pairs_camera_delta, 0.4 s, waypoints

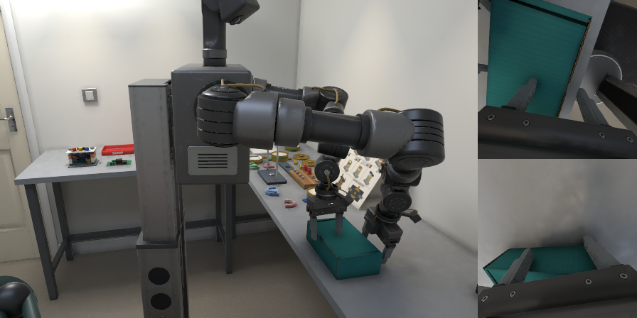R 414 272 1012, -6 84 55, 23 54 -81, 90. L 271 231 1018, 5 97 22, -97 10 -23, 71. Base. Camera 624, 0 -95 -32

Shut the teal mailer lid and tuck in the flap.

R: position x=+10 y=-38 z=-13 rotation rx=+0.0 ry=-0.5 rz=-0.1 | L: position x=-5 y=-24 z=-8 rotation rx=-0.3 ry=-0.3 rz=+1.3 grip=-1 | base forward=+0 left=+0 turn_left=+0.0
